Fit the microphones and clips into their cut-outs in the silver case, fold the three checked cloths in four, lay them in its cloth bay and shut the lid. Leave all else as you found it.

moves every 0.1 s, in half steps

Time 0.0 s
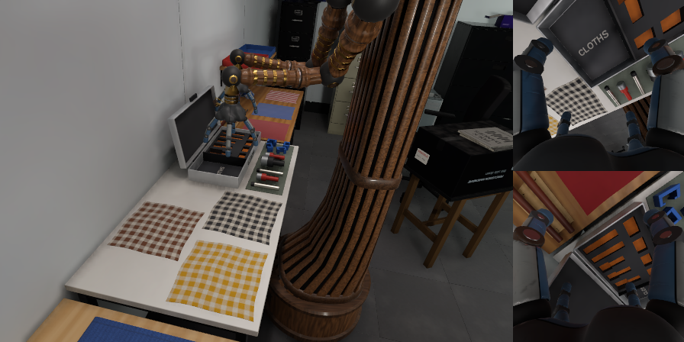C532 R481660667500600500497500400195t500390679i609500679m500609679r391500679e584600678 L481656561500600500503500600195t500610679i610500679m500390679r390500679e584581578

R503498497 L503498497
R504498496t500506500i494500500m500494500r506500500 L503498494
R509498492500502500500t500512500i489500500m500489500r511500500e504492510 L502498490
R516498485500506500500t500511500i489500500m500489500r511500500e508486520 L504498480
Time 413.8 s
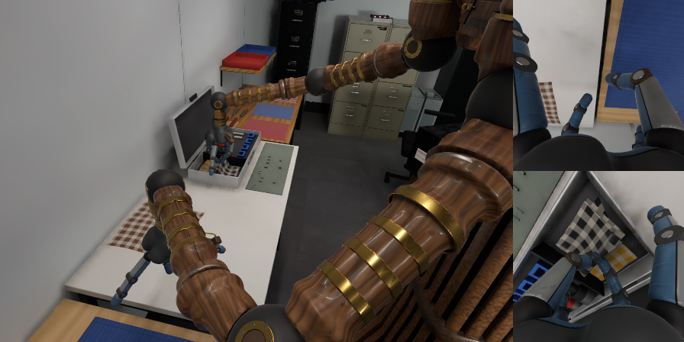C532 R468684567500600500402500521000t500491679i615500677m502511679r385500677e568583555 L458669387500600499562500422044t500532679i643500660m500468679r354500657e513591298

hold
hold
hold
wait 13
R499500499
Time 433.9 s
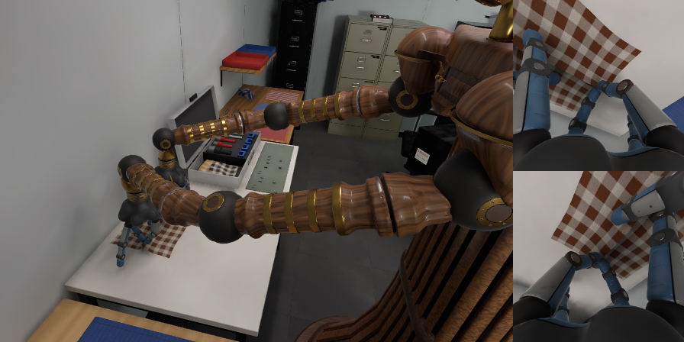C532 R428695497500600500407500538000t500492679i626500673m500510679r385500677e529607521 L417696447500600500592500462000t500510679i624500674m500492678r385500677e493606376

hold
L503498497
hold
hold
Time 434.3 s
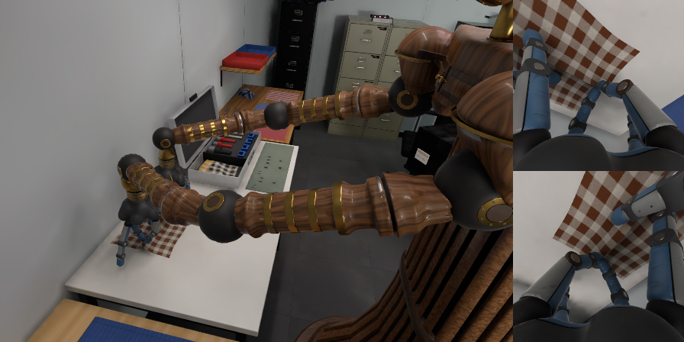C532 R428695497500600500407500538000t500492679i626500673m500510679r385500677e529607521 L417695447500600500592500462000t500510679i624500674m500492678r385500677e493606376

hold
hold
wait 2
R503496497 L504496496
R503486497e491486487 L504486496e502484514
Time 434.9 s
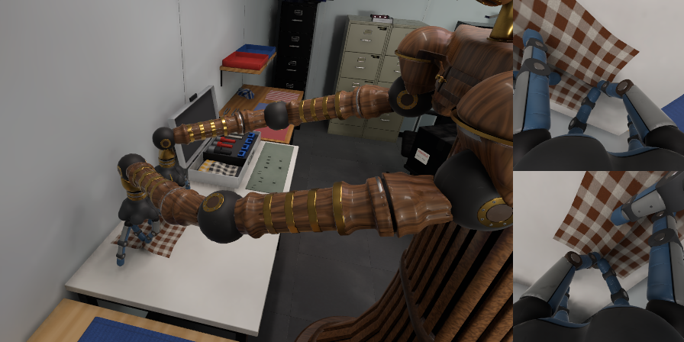C532 R428695497500600500407500538000t500492679i626500673m500510679r385500677e529607521 L418695447500600500592500462000t500510679i624500674m500492678r385500677e493606375

R503472497e491470487 L503472497e502468517
R501458499e491460487 L503458497e502458517
R503448497e492458488 L504448496e501456513
R503448497e492458488 L503448497e502456514
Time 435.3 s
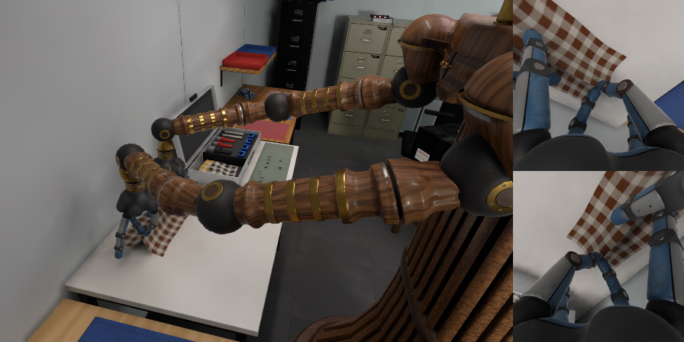C532 R428685497500600500407500538000t500492679i626500673m500510679r385500677e529599522 L417685447500600500593500462000t500510679i624500674m500492678r385500677e492598374

R503460497e491462484 L503458497e504458519
R503464497e491462484 L504464499e505458520
R501462499e492462486 L503462497e504458519
R501458499e492462486 L503458497e502458517
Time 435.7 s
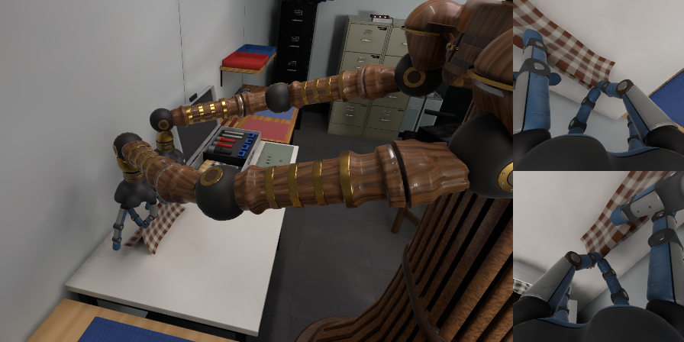C532 R428677497500600500407500538000t500492679i626500673m500510679r385500677e529590522 L417677447500600500592500462000t500510679i624500674m500492678r385500677e492590375

R504462499e492464486 L504462496e502460517
R504464499e492462486 L504464496e504460519
R503462497e491462484 L504462496e504458519
R503458497i503500498e491460484 L503458497e504456519
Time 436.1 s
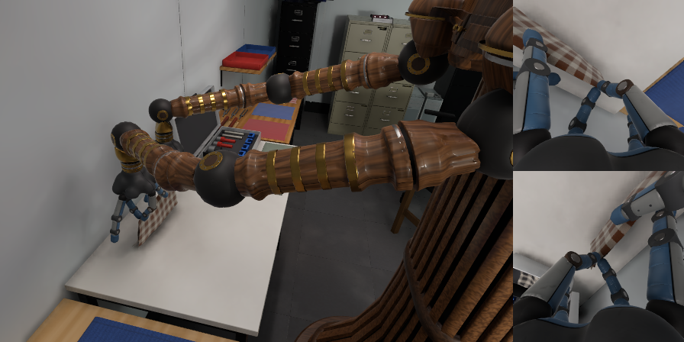C532 R428670497500600500407500538000t500492679i626500673m500510679r385500677e529582522 L418670447500600500592500462000t500510679i624500674m500492678r385500677e492582374

R503458497e491460484 L503458497e504456519
R503464497e491462484 L503464497e503458521
R503478497e489468480 L503476497e506464524
hold
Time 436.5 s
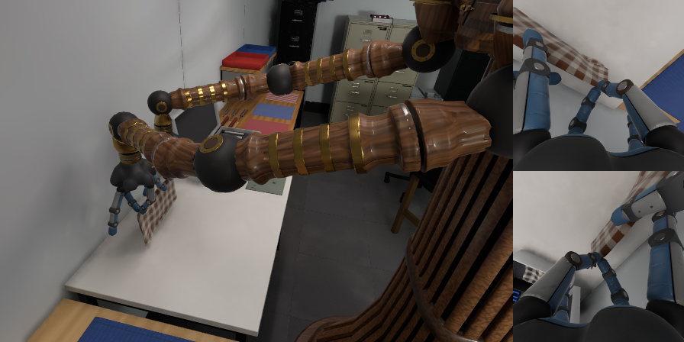C532 R428663497500600500407500538000t500492679i626500673m500510679r385500677e529574522 L417663447500600500592500462000t500510679i624500674m500492678r385500677e493574375

R503496497
hold
hold
hold
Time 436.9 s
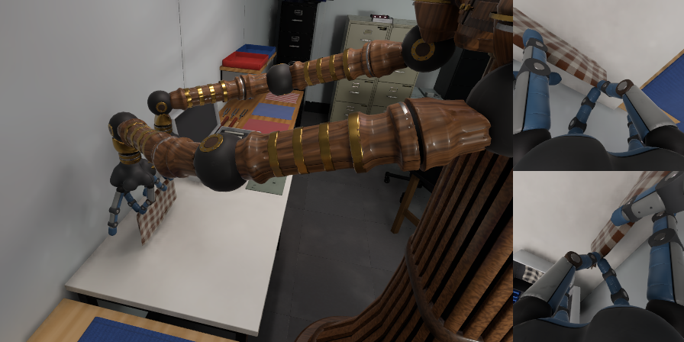C532 R428663497500600500407500538000t500492679i626500673m500510679r385500677e529574522 L417663447500600500592500462000t500510679i624500674m500492678r385500677e493573375

hold
hold
hold
hold
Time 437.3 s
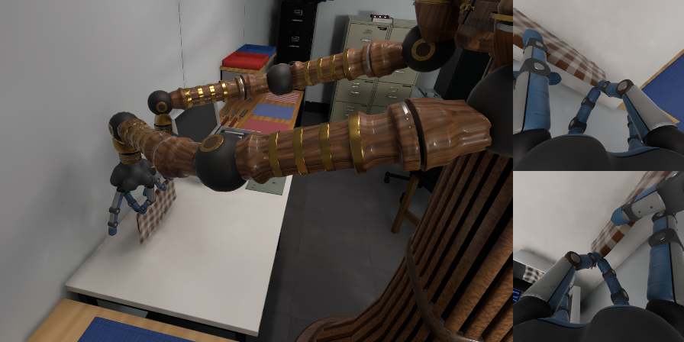C532 R428663497500600500407500538000t500492679i626500673m500510679r385500677e529574522 L417663447500600500592500462000t500510679i624500674m500492678r385500677e493573375

hold
hold
hold
hold
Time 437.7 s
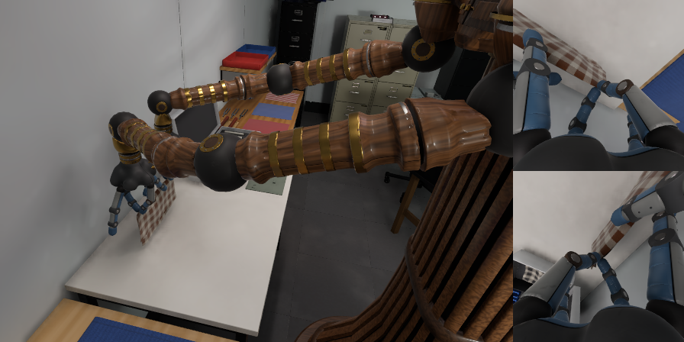C532 R428663497500600500407500538000t500492679i627500673m500510679r385500677e529574522 L417663447500600500592500462000t500510679i624500674m500492678r385500677e493573375

hold
hold
hold
hold
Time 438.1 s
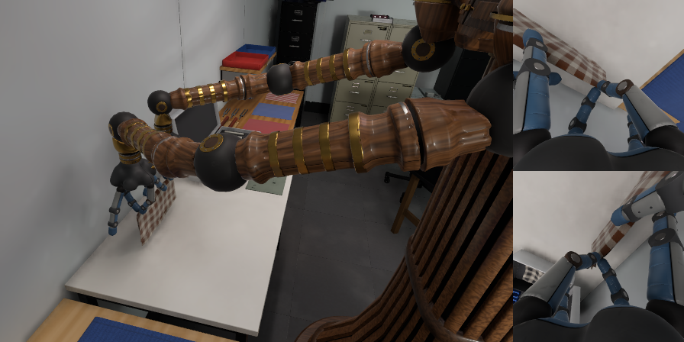C532 R428663497500600500407500538000t500492679i627500673m500510679r385500677e529574522 L417663447500600500592500462000t500510679i624500674m500492678r385500677e493573375

hold
hold
hold
hold
hold
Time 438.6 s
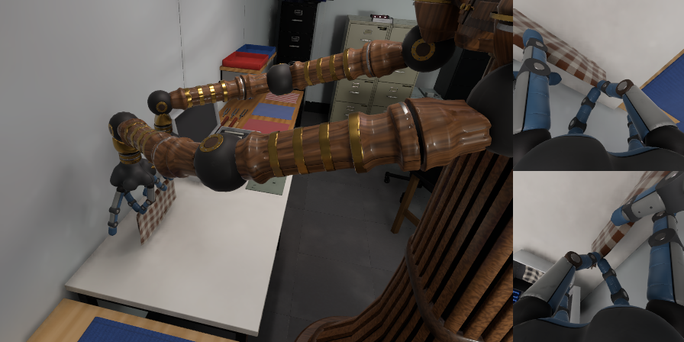C532 R428663497500600500407500538000t500492679i627500673m500510679r385500677e529574522 L417663447500600500592500462000t500510679i624500674m500492678r385500677e493573375

hold
hold
R514498498 L516498496
R527498497 L530498494
R545496496 L547498492
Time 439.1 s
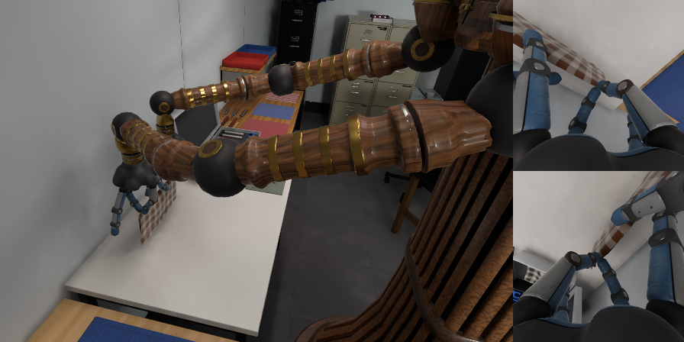C532 R430663497500600500407500538000t500492679i627500673m500510679r385500677e531575524 L420663447500600500593500462000t500510679i624500674m500492678r385500677e493575371

R561496495 L562498494
R578498493 L578498493
R591500492e552522547 L589500490e510532449
R594498492e555520547 L594500492e513530452
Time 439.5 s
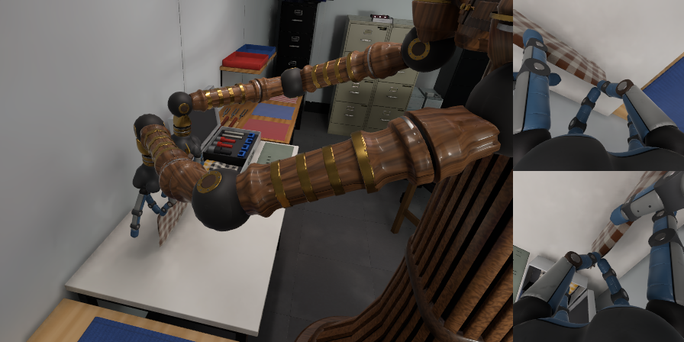C532 R446663495499600501407499538000t500492679i627500673m500510679r385500677e543580536 L436663445499600500592501462000t500510679i624500674m500492678r385500677e494583357

R594500492e555522539 L594500492e516532461
R594500492e555524536 L595502491e517532465
R594500492e555522533 L592500491
R594500492497500494500e553520527 L592500491497500494500
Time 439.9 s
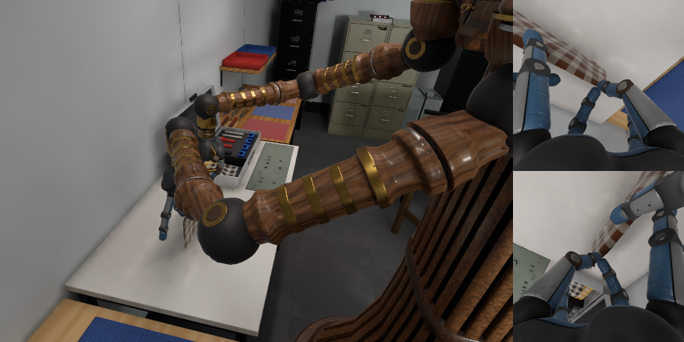C532 R467663494499600500407499538000t500492679i627500673m500510679r385500677e558586547 L457663444499600500592501462000t500510679i624500674m500492678r385500677e498591347

R594498492497500491500e549516523 L592500493497500491500
R592500493498500489500e546516520 L594502492496500490500
R592502493496500487500e546516517 L592502491496500490500
R592500493495500488500e549514517 L591502492496500490500
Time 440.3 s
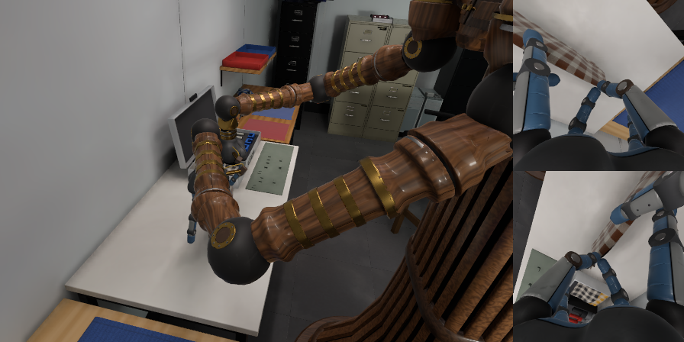C532 R487663493504600498408505538000t500492679i627500673m500510679r385500677e571590552 L477663443504600499592496462000t500510679i624500674m500492678r385500677e503597343

R594498492496500490500e549512517 L592500493495500488500
R594500492498500489500e549512514 L594500492495500488500
R594500492496500487500e549512512 L594500492496500490500e507508499
R594500492496500487500e550510513 L594502492496500490500e497496497
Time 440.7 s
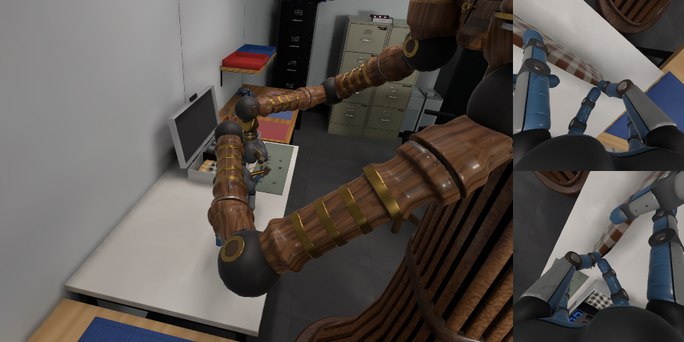C532 R505663491510599496408511537000t500492679i627500673m500510679r385500677e584593556 L495663442510599496592489462000t500510679i624500674m500492678r385500677e506601341

R592500493498500489500e552510512 L591500492496502490500e489486500
R592500493498500489500e553508510 L591500492496502490500e487484504
R594500492495500488500e555504512 L592500493496500490500e500500506
R594502492495500488500 L592502493496500490500e498500510
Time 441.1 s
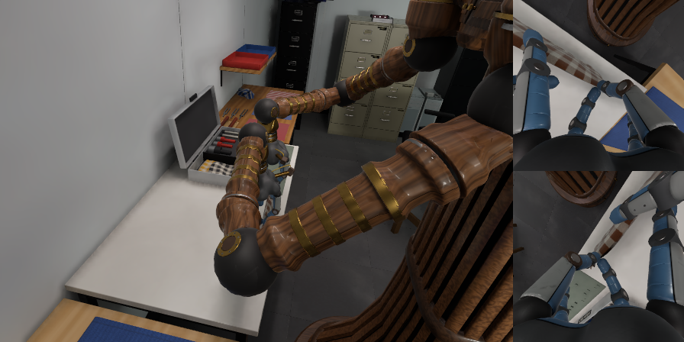C532 R529663490517598492409519537000t500492679i627500673m500510679r385500677e598594560 L518663440517598493591482462000t500510679i624500674m500492678r385500677e505600341

R589508493498500489500 L589508493496500490500e494492511
R572532495 L572532493496500493500e504506507
R553560495499500496500 L551560493e518526505
R528578495 L527580497e523530501
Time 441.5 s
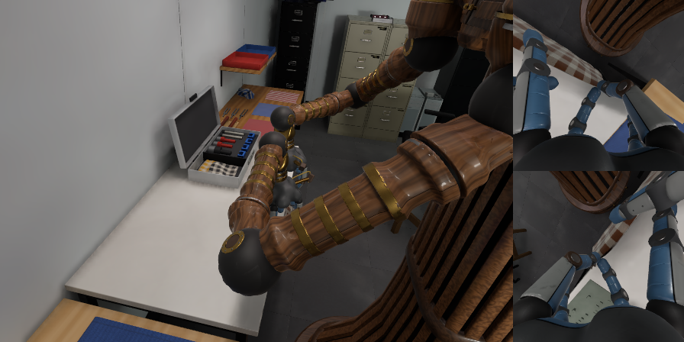C532 R545670489521597491410523537000t500491679i627500673m500510679r385500677e611596560 L535671439521597491590477463000t500510679i624500674m500492678r385500677e507602342

R510584499500500497500 L506586497e523526501
R501578499 L500578497501500499500e520522501
R500564497 L500564497
R503544497 L503544497i505500497
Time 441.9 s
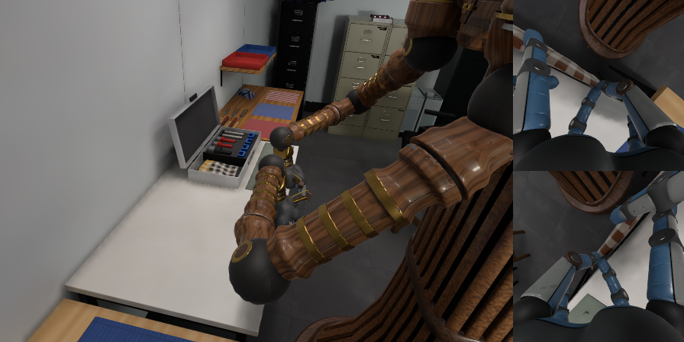C532 R545687488523597490410525537000t500491679i627500673m500510679r385500677e612601556 L535688439522597491590476463000t500510679i624500674m500492678r385500677e511607342

R503526500 L503528497
R501512499 L501514499
L501502499
hold
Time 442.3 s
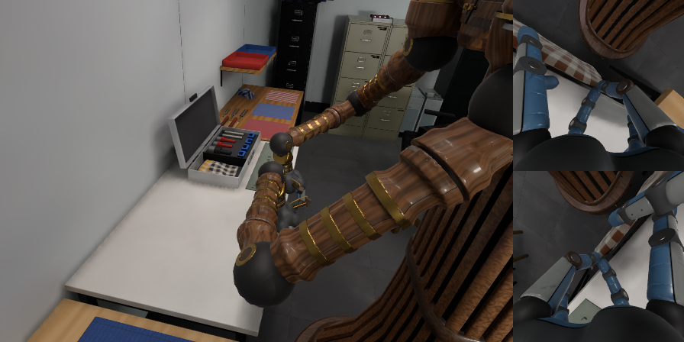C532 R546691489523597491410525537000t500491679i627500673m500510679r385500677e612602556 L535692439522597491590476463000t500510679i629500671m500492678r385500677e512609342

hold
hold
hold
hold
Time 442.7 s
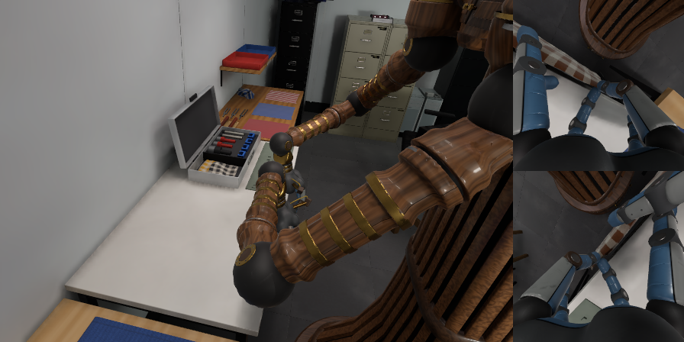C532 R546691489523597491410524537000t500491679i627500673m500510679r385500677e612602556 L535692439522597491590476463000t500510679i629500671m500492678r385500677e512609342

L499498499
hold
L501500499
hold
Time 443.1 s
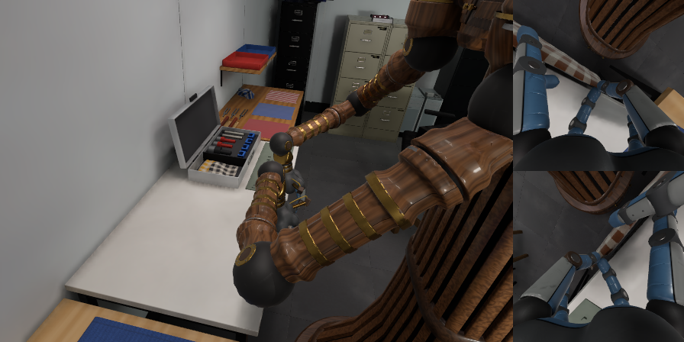C532 R546691489523597491410524537000t500491679i627500673m500510679r385500677e612602556 L535692439522597491590476463000t500510679i629500671m500492678r385500677e512609342

hold
hold
hold
hold
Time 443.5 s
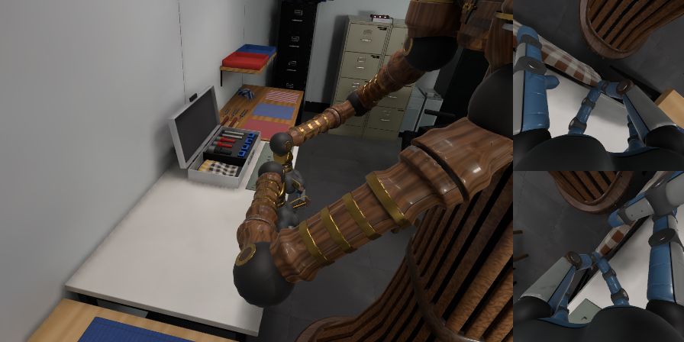C532 R546691489523597491410524537000t500491679i627500673m500510679r385500677e612602556 L535692439522597491590476463000t500510679i629500671m500492678r385500677e512609342

hold
hold
hold
R494502500 L496500498
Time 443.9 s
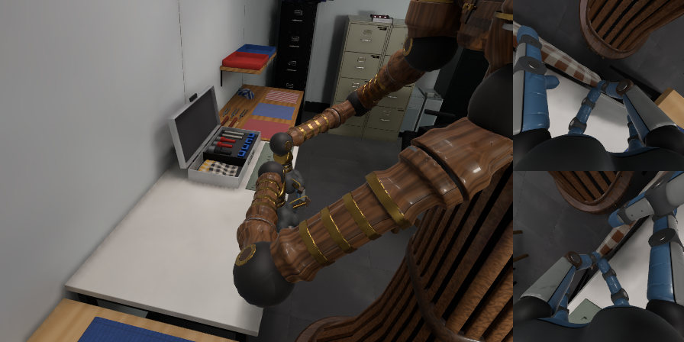C532 R546691489523597491410524537000t500491679i627500673m500510679r385500677e612602556 L535692439522597491590476463000t500510679i629500671m500492678r385500677e512609342

R487504501 L487502501499500499500
R477506502499500499500 L476504503
R469508505 L467508503
R459510508 L459508506500500497500
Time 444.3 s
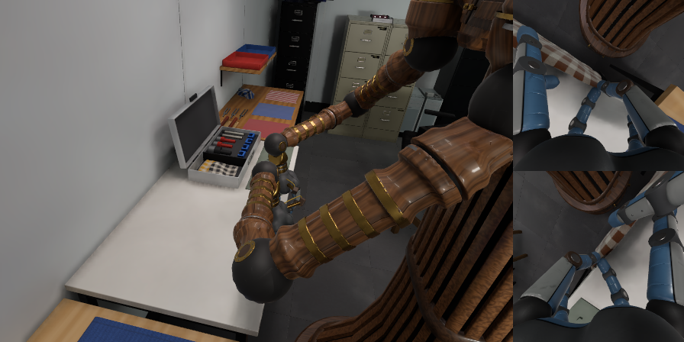C532 R540693490523597490411526537000t500491679i627500673m500510679r385500677e608603554 L530693440523597490590475463000t500510679i629500671m500492678r385500677e512608344

R452510510500500497500 L450508508e485486519
R449510510 L449508510500500497500e484484523
R446508509499500499500 L447508511500500497500e488486525
R447506508499500499500 L447506508
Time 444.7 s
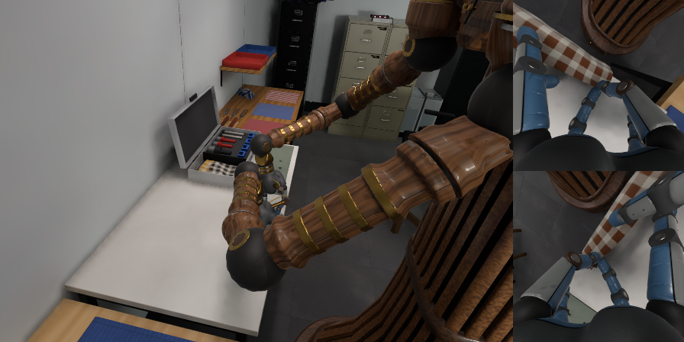C532 R529695492526596489411528537000t500491679i627500673m500510679r385500677e598604552 L519695443526596489589472463000t500510679i629500671m500492678r385500677e509605348

R449506510 L447506508499500499500
R449504510500500500500 L449504510
R447504508499500499500 L449502510500500497500
R446504509 L447504508
